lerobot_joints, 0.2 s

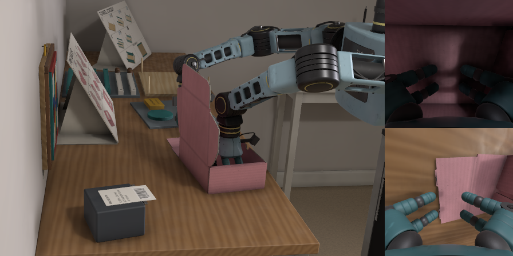R joints 76 50 -89 78 -79 75 104, 525 -242 21, -6 30 -95, -18 93 31, 39, tips 19 -28 112, 19 27 112, -19 27 112, -19 -27 112. L joints 101 15 -126 88 -76 58 167, 471 55 -4, 0 0 -100, -19 98 0, 34, tips 19 25 110, 19 -25 110, -19 -25 110, -19 25 110. Torso joints 667. Base. Camera 814 1454 661, -16 -93 -34, -99 15 6
{"right_j1.pos": 76.5, "right_j2.pos": 49.8, "right_j3.pos": -88.6, "right_j4.pos": 78.1, "right_j5.pos": -79.0, "right_j6.pos": 74.6, "right_j7.pos": 104.2, "right_grip.pos": 35, "right_thumb_x.pos": 18.5, "right_thumb_y.pos": -27.9, "right_thumb_z.pos": 112.2, "right_index_x.pos": 18.6, "right_index_y.pos": 27.4, "right_index_z.pos": 111.7, "right_middle_x.pos": -18.6, "right_middle_y.pos": 27.3, "right_middle_z.pos": 111.7, "right_ring_x.pos": -18.6, "right_ring_y.pos": -27.3, "right_ring_z.pos": 111.7, "left_j1.pos": 101.3, "left_j2.pos": 14.6, "left_j3.pos": -125.9, "left_j4.pos": 88.2, "left_j5.pos": -76.1, "left_j6.pos": 58.1, "left_j7.pos": 166.8, "left_grip.pos": 31, "left_thumb_x.pos": 18.6, "left_thumb_y.pos": 25.3, "left_thumb_z.pos": 109.7, "left_index_x.pos": 18.6, "left_index_y.pos": -25.3, "left_index_z.pos": 109.6, "left_middle_x.pos": -18.6, "left_middle_y.pos": -25.2, "left_middle_z.pos": 109.6, "left_ring_x.pos": -18.6, "left_ring_y.pos": 25.2, "left_ring_z.pos": 109.8, "t1.pos": 666.9, "forward.pos": 0.0, "left.pos": 0.0, "turn_left.pos": 0.0}

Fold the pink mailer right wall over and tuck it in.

{"right_j1.pos": 75.7, "right_j2.pos": 49.1, "right_j3.pos": -88.7, "right_j4.pos": 77.2, "right_j5.pos": -79.0, "right_j6.pos": 73.7, "right_j7.pos": 103.7, "right_grip.pos": 35, "right_thumb_x.pos": 18.5, "right_thumb_y.pos": -27.7, "right_thumb_z.pos": 112.0, "right_index_x.pos": 18.6, "right_index_y.pos": 27.5, "right_index_z.pos": 111.3, "right_middle_x.pos": -18.6, "right_middle_y.pos": 27.2, "right_middle_z.pos": 111.3, "right_ring_x.pos": -18.6, "right_ring_y.pos": -27.3, "right_ring_z.pos": 111.3, "left_j1.pos": 100.3, "left_j2.pos": 14.3, "left_j3.pos": -126.3, "left_j4.pos": 87.5, "left_j5.pos": -76.4, "left_j6.pos": 57.4, "left_j7.pos": 166.5, "left_grip.pos": 36, "left_thumb_x.pos": 18.6, "left_thumb_y.pos": 28.9, "left_thumb_z.pos": 112.6, "left_index_x.pos": 18.6, "left_index_y.pos": -30.3, "left_index_z.pos": 112.4, "left_middle_x.pos": -18.6, "left_middle_y.pos": -30.5, "left_middle_z.pos": 112.5, "left_ring_x.pos": -18.6, "left_ring_y.pos": 28.9, "left_ring_z.pos": 112.5, "t1.pos": 666.1, "forward.pos": 0.0, "left.pos": 0.0, "turn_left.pos": 0.0}
